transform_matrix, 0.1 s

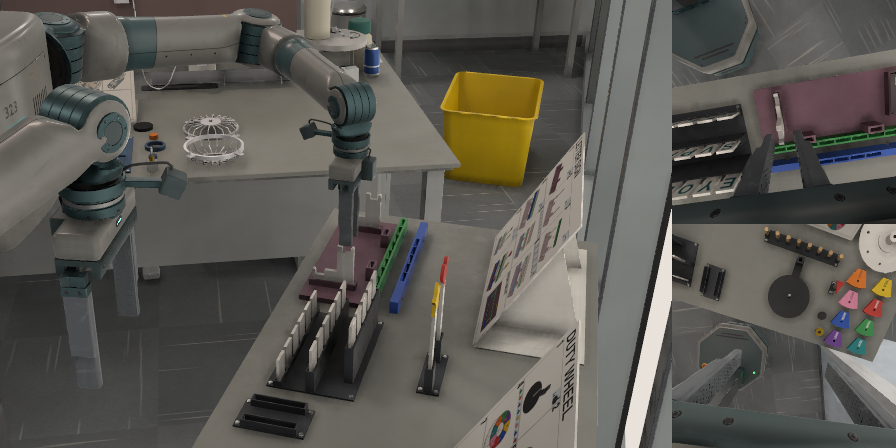R 362 -381 333, 0 0 -100, 0 -100 0, 128. L 585 290 125, 0 0 -100, 18 98 0, 30. Base. Camera 682 -1197 921, -7 88 -46, 100 9 2
right matrix: 1.000 0.000 -0.002 0.362 0.000 -1.000 0.000 -0.381 -0.002 0.000 -1.000 0.333; gripper: 0.128
left matrix: -0.983 0.182 0.002 0.585 0.182 0.983 -0.002 0.290 -0.002 -0.002 -1.000 0.125; gripper: 0.030
base: 0.000 0.000 0.000

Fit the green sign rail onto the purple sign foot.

right matrix: 1.000 0.000 -0.002 0.363 0.000 -1.000 -0.001 -0.381 -0.002 0.001 -1.000 0.333
left matrix: -0.936 0.353 0.000 0.592 0.353 0.936 -0.002 0.301 -0.001 -0.002 -1.000 0.133
base: 0.000 0.000 -0.001
